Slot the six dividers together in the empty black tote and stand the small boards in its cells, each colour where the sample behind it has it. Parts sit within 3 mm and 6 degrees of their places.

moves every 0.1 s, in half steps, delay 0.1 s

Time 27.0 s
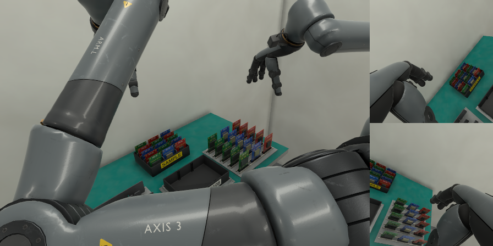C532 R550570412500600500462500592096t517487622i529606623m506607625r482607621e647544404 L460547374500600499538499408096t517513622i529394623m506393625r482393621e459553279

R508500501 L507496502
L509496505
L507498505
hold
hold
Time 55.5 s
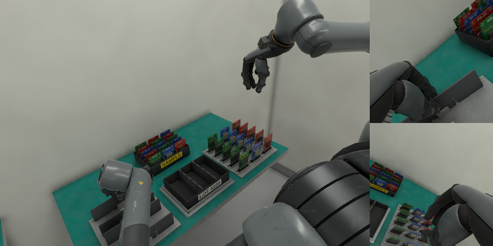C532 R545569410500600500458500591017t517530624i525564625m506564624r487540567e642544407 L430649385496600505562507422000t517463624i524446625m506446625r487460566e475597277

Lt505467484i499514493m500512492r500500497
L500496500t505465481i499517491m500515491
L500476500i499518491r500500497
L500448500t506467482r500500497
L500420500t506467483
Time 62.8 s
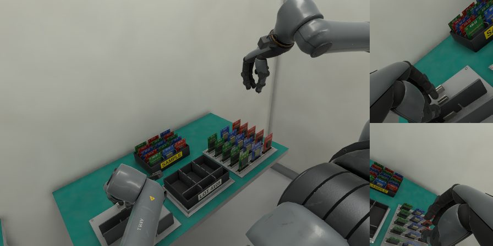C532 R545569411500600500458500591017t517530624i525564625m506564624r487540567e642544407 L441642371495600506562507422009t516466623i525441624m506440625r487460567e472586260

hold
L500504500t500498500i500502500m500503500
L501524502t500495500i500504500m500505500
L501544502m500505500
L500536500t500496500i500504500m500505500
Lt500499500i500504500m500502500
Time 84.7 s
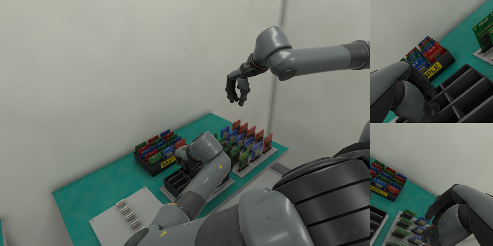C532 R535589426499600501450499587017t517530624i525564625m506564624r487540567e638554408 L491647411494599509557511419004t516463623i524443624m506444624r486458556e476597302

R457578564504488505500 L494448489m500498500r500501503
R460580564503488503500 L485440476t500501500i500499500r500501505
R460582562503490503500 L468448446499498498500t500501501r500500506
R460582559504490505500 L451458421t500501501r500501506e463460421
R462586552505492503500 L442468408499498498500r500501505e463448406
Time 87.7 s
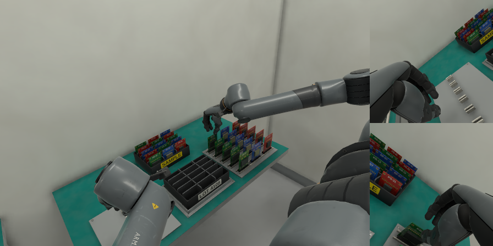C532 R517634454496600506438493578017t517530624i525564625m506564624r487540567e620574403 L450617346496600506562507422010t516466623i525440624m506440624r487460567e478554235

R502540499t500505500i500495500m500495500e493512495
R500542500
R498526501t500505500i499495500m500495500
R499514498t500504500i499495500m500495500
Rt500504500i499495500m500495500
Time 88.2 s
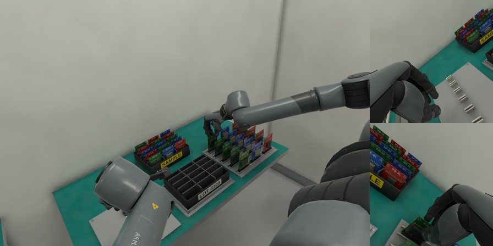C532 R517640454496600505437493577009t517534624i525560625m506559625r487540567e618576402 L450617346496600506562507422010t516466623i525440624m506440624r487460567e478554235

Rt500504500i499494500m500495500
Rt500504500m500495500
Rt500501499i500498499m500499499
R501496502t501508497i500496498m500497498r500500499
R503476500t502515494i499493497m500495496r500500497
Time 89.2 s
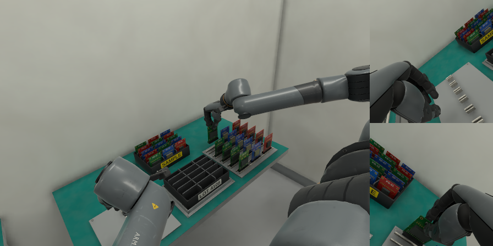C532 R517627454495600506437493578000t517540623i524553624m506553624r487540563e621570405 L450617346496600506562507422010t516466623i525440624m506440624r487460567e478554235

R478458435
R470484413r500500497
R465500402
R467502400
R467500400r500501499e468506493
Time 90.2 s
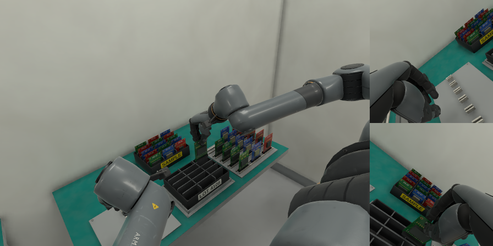C532 R503616411495600506437493578000t517540623i524553624m506553624r487541558e610570402 L450617346496600505562507422010t516466623i525440624m506440624r487460567e478554235

R468504402
R470512408e450508474
R479528434
R489540465
R495530488
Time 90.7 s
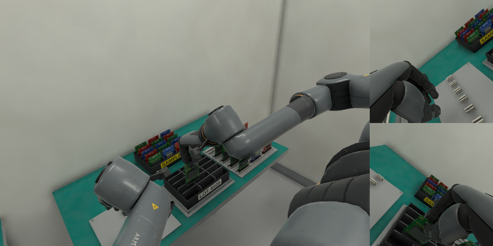C532 R493619385495600506437493577000t517540623i524553624m506553624r487542557e597573396 L450617346496600506562507422010t516466623i525440624m506440624r487460567e478554235

hold
hold
hold
hold
hold
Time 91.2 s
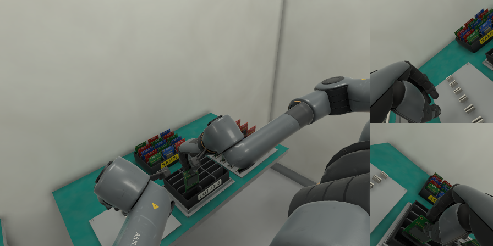C532 R493623384495600506437493578000t517540623i524553624m506553624r487542557e596575394 L450617346496600506562507422010t516466623i525440624m506440624r487460567e478554235

hold
R500498500
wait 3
R498512501502496499500
R498526501503490500500
R500542500
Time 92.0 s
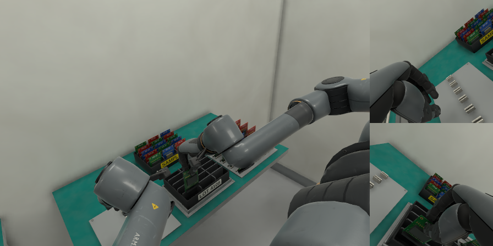C532 R493623384495600506437493577000t517540623i524553624m506553624r487542557e596575394 L450617346496600506562507422010t516466623i525440624m506440624r487460567e478554235

R501552502
R500556500e501518492
R500552500e499514493
R500538500
R502524499
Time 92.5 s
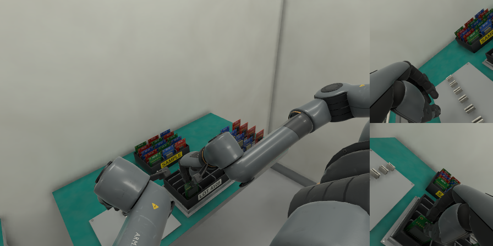C532 R492637384495600507434492575000t517540623i524553624m506553624r487542557e596579393 L450617346496600506562507422010t516466623i525440624m506440624r487460567e478554235

R503512500
hold
hold
hold
R499500498t501508497i500496498m500496498
R499502498t500499500i500499500m500499500
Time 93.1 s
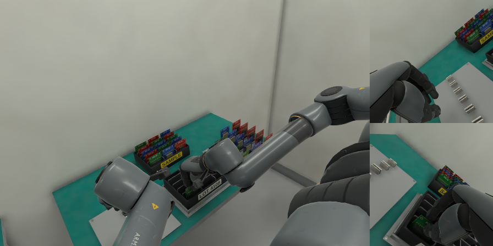C532 R493641384495600506434492575000t517540623i524553624m506553624r487542557e597581392 L450617346496600506562507422010t516466623i525440624m506440624r487460567e478554235

Ri500501500m500501500
R500500500t500499500i500501500m500502500
Rt500499500i500502500m500503500
R498494501t500498500i500503500m500503500
R498480501
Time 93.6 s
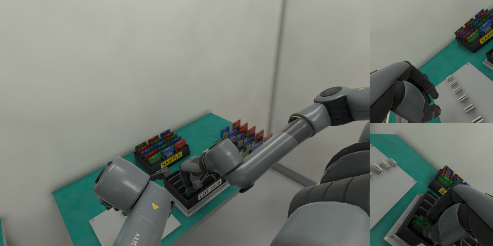C532 R492641384495600506434492575001t517538623i524555625m506555624r487542557e596581392 L450617346496600506562507422010t516466623i525440624m506440624r487460567e478554235

R503466503i500503500m500502500r500499503
R510458518t500499500m500502500r500499505
R518462537r500499507
R531476565500502500500t500499500r500499506e540478529
R541490588r500500505
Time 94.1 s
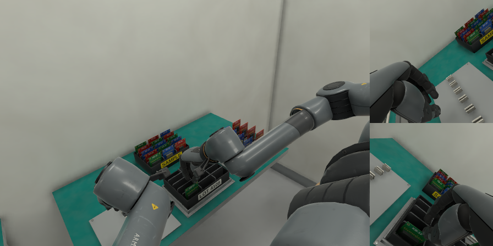C532 R494633388495600507434492575006t516536623i525559625m506558624r487541562e599578395 L450617346496600506562507422010t516466623i525440624m506440624r487460567e478554235

R548496598r500500503
R549500600
R548500598500502500500e558482523
R546500600
R546498600500502500500
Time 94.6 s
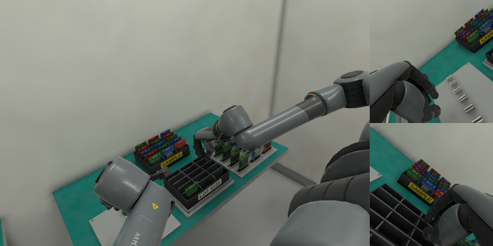C532 R506631413495600506435492575007t516535623i525559625m506559624r487540567e615574402 L450617346496600506562507422010t516466623i525440624m506440624r487460567e478554235

R548500598499502498500
R548500598
R546500600500502500500e535482508
R546500597e525480508
R548500598500502500500
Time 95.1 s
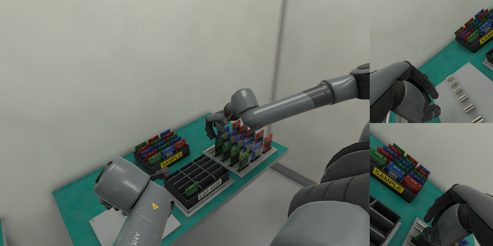C532 R519631439496600506436493576007t516535623i525559625m506559624r487540567e626570405 L450617346496600506562507422010t516466623i525440624m506440624r487460567e478554235

R548500598
R544504594500502500500
R534514573
R521524545500502500500
R511518520
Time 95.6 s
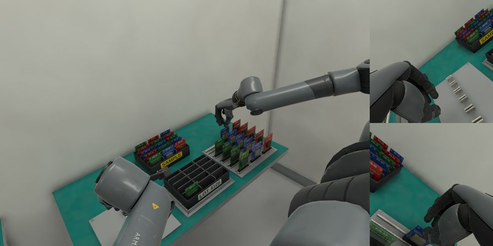C532 R530632463496600506437493577007t516535623i525559625m506559624r487540567e629567406 L450617346496600506562507422010t516466623i525440624m506440624r487460567e478554235

hold
hold
hold
R500526500t500502500i500497500m500498500
R499546498t500504500i500495500m500496500
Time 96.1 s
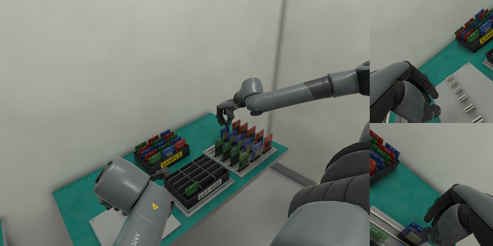C532 R532635466496600506437493578007t516535623i525559625m506559624r487540567e629568406 L450617346496600506562507422010t516466623i525440624m506440624r487460567e478554235

R499538498m500496500
R500514500t500504500i500495500m500495500
Rt500504500m500496500
Rt501505499i500497499m500498499r500500499
Rt502512495i500494497m500496497r500500497
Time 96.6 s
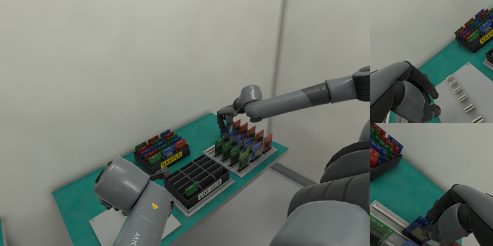C532 R532642466496600506437493578000t516538624i524554625m506554625r487540567e627572405 L450617346496600506562507422010t516466623i525440624m506440624r487460567e478554235

R500498500t503517493i499492496m500494496
R500476500m500493496r500500497e505480506
R500448500t502516494i499490496m500492496r500500497
R500420500r500500497
R499404496r500500497
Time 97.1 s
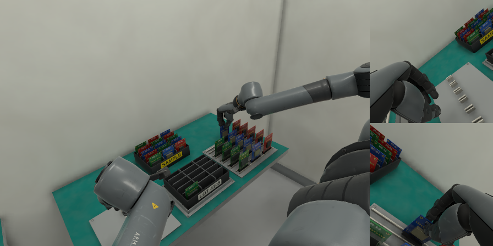C532 R532637466496600506437493578000t517540623i524553624m506553624r487540563e628569406 L450617346496600505562507422010t516466623i525440624m506440624r487460567e478554235

R495408481
R487428459r500501497e511462507
R475460429500498500500e510478502
R466484409e498494501
R464500400500498500500r500501498
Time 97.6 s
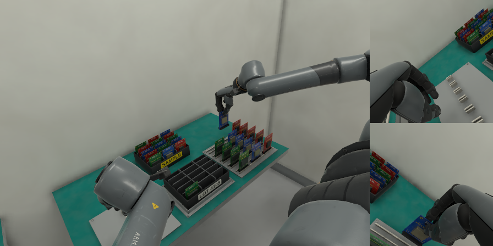C532 R530617460496600506437493578000t516540623i524553624m506553624r487541559e632559407 L450617346496600505562507422010t516466623i525440624m506440624r487460567e478554235

R461500400
R461500400500498500500
R464500400
R464502400500498500500
R464502400500498500500e461506496
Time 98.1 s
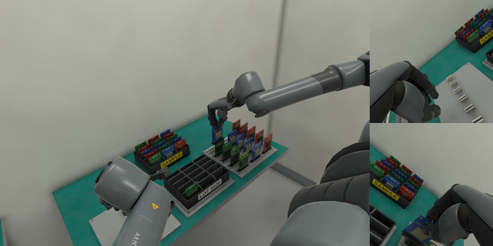C532 R519616431495600507436492576000t516540623i524553624m506553624r486542556e628562407 L450617346496600505562507422010t516466623i525440624m506440624r487460567e478554235

R464500400500498500500
R462500401500496500500
R462504401
R465512407
R475526432e460516486
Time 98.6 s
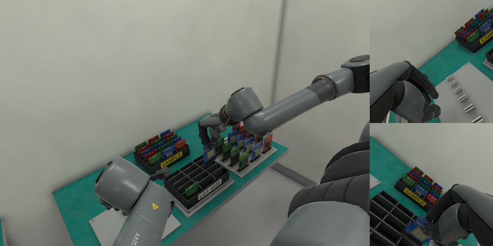C532 R509617404495600507434492575000t516540623i524553624m506553624r486542556e616565405 L450617346496600505562507422010t516466623i525440624m506440624r487460567e478554235

R488540461e475516489
R496528485
hold
hold
R500500500500498500500
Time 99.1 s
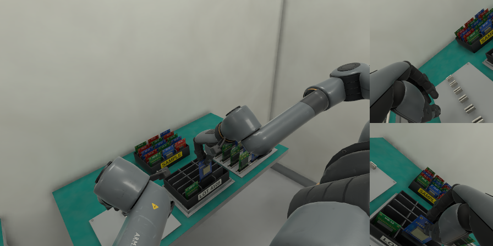C532 R505623394495600507434492575000t516540623i524553624m506553624r486542556e610569402 L450617346496600506562507422010t516466623i525440624m506440624r487460567e478554235

hold
hold
R503510500500502503500
R504524499500504503500
R503542500
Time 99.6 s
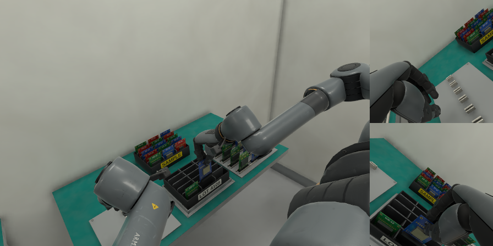C532 R505624394494600507434491575000t516540623i524553624m506553624r486542556e610569402 L450617346496600506562507422010t516466623i525440624m506440624r487460567e478554235

R501554502
R500556500
R502550499e498520491
R502538499e498512494
R500524500
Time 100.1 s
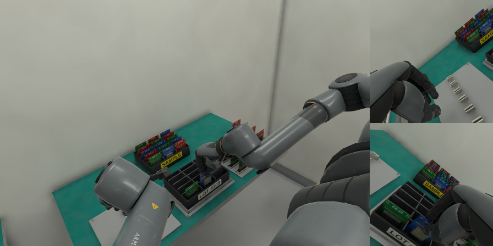C532 R505637394494600507435491575000t516540623i524553624m506553624r486542556e610576400 L450617346496600506562507422010t516466623i525440624m506440624r487460567e478554235

R500512500
hold
hold
hold
R500500500t501508497i500495498m500497498
R500502500t500501500i500499500m500499500
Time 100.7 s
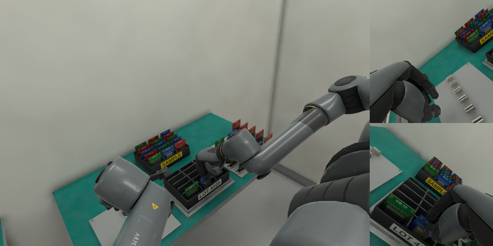C532 R505641394494600507435491575000t516540623i524553624m506553624r486542556e610577400 L450617346496600506562507422010t516466623i525440624m506440624r487460567e478554235

Rt500499500i500501500m500501500
Rt500499500i500502500m500502500
Rt500498500i500502500m500502500
R500494500t500498500i500503500m500503500
R500480500
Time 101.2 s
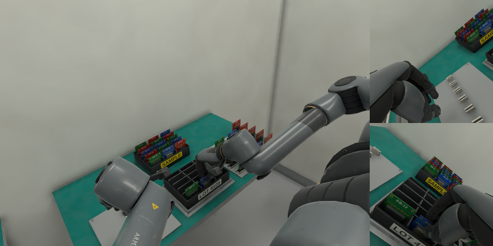C532 R505641394494600507435491575001t516538623i524555625m506555624r486542556e610577399 L450617346496600506562507422010t516466623i525440624m506440624r487460567e478554235

R501466504i500503500m500502500r500499504
R510458518t501499500r500499505
R519460539t501499500m500501500r500499505
R533474569t500499500r500499506e543470521
R544490591500502500500t500499500r500499505
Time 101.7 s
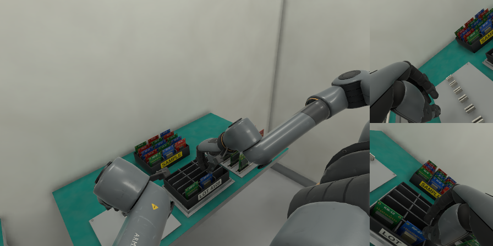C532 R507633398494600507435491575006t517536623i525559625m506558624r487541561e613574402 L450617346496600506562507422010t516466623i525440624m506440624r487460567e478554235

R550498599r500500504
R552500600r500500502
R550500601499502498500e552478509
R550500601e545476507
R549500600e538480505
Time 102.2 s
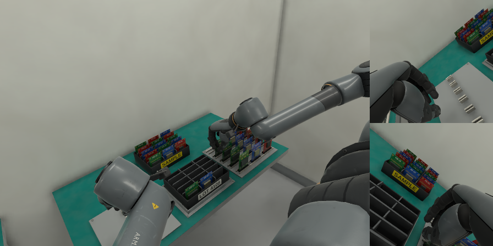C532 R520631424494600506436492576007t517535623i525559625m506558624r487540566e628568406 L450617346496600506562507422010t516466623i525440624m506440624r487460567e478554235

R549500600e534482503
R549500600e530486501
R549500600500502500500e520486502
R550500601e513484503
R549498600500502500500
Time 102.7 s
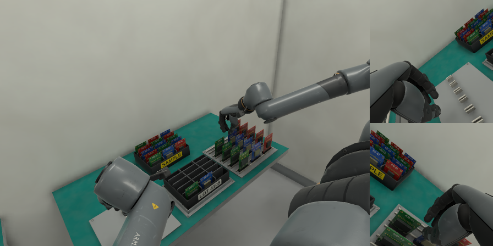C532 R534632451495600506437492577007t517535623i525559625m506558624r487540566e637563407 L450617346496600506562507422010t516466623i525440624m506440624r487460567e478554235

R550500601
R548504595
R536514574
R521522547
R509518521
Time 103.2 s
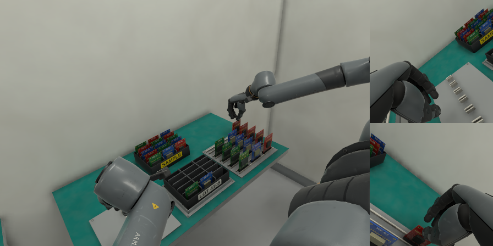C532 R546633476495600505437493577007t517535623i525559625m506558624r487540566e636561407 L450617346496600506562507422010t516466623i525440624m506440624r487460567e478554235

hold
hold
hold
R500500500499502498500
hold
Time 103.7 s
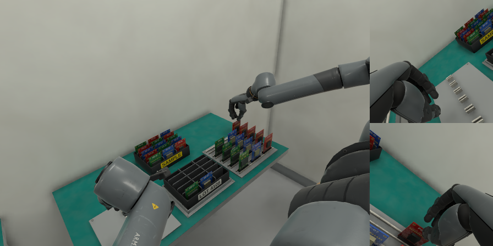C532 R547635478495600506437492577007t517535623i525559625m506558624r487540566e635562407 L450617346496600506562507422010t516466623i525440624m506440624r487460567e478554235

R500512500500500500500t500504501i499495500m500496501
R500536500
R502542499t500505500i499494500m500495500
R501524502t500503499i500498499m500498499
R500508500t501509497i500495498m500496498r500500499
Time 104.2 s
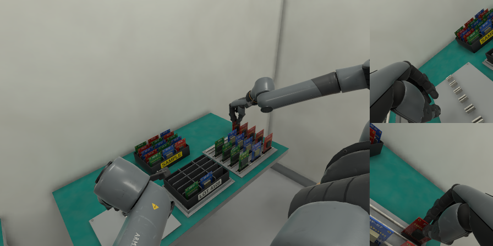C532 R547641478496600505437493578000t517538624i524555625m506555625r487540566e634566406 L450617346496600506562507422010t516466623i525440624m506440624r487460567e478554235

Rt502515495i499492497m500493497r500500497
Rt502519493i499490497m500491496
Ri499491496r500500497
R501488502i499490496r500500497
R501464502r500500497e509472505
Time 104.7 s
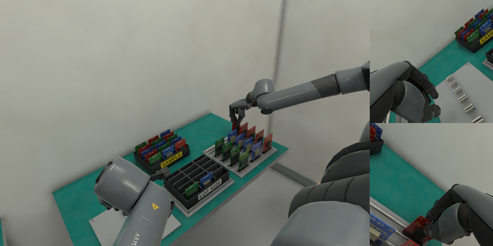C532 R547642478495600506438493578000t516540623i524553625m506553624r487540563e633566406 L450617346496600506562507422010t516466623i525440624m506440624r487460567e478554235

R500432500r500500497
R499406498
R494402487t503518493r500501497
R488418466
R479448440499498498500
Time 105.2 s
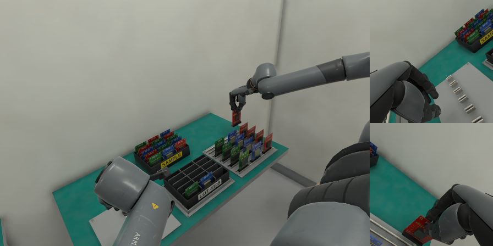C532 R547623478495600506438492578000t516540623i524553625m506553624r487541559e638556407 L450617346496600506562507422010t516466623i525440624m506440624r487460567e478554235

R467476416r500501499e516484497
R461496403500498500500e509494498
R460500398e500502500
R460500398e493506501
R461502397500498500500e488506502
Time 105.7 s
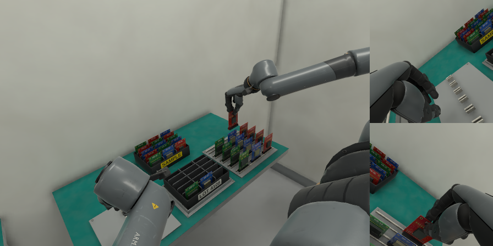C532 R538616456495600506437492577000t516540623i524553625m506553624r487542557e641553407 L450617346496600505562507422010t516466623i525440624m506440624r487460567e478554235

R460502398
R460500398500498500500
R460500398
R461500400500498500500
R461502400
